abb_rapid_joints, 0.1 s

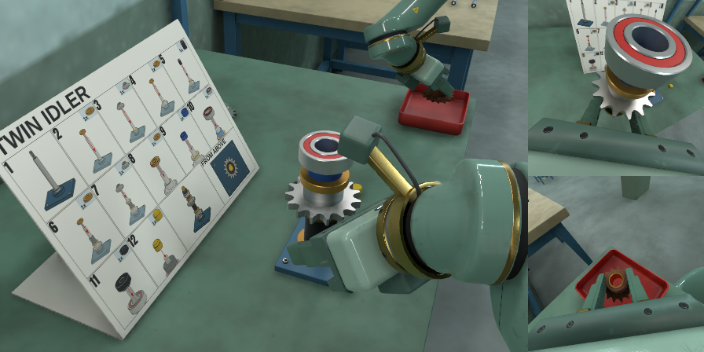R joints 112 67 -137 105 -140 131 135, 292 -492 70, -62 -44 -64, -58 81 1, 35. L joints 43 38 -11 123 100 -106 -149, 521 196 243, 53 -55 -65, -72 -70 0, 42. Torso joints 289. Base. Camera 529 591 610, 10 -80 -60, -99 -12 0
T_ROB_R: MoveAbsJ [111.5,66.7,-137.3,105.3,-140.3,130.6,134.7], vmax, fine, tool0;
T_ROB_R: g_MoveTo 34.8;
T_ROB_L: MoveAbsJ [43.3,38.5,-11.2,122.9,99.6,-105.7,-148.7], vmax, fine, tool0;
T_ROB_L: g_MoveTo 42.0;
Set_torso [288.8];
Set_base [0.0,0.0,0.0];

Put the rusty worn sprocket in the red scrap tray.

T_ROB_R: MoveAbsJ [110.8,66.6,-137.1,105.1,-140.2,130.2,135.0], vmax, fine, tool0;
T_ROB_R: g_MoveTo 0.0;
T_ROB_L: MoveAbsJ [43.3,38.6,-11.1,123.1,99.7,-105.6,-148.7], vmax, fine, tool0;
T_ROB_L: g_MoveTo 32.2;
Set_base [0.0,0.1,0.0];
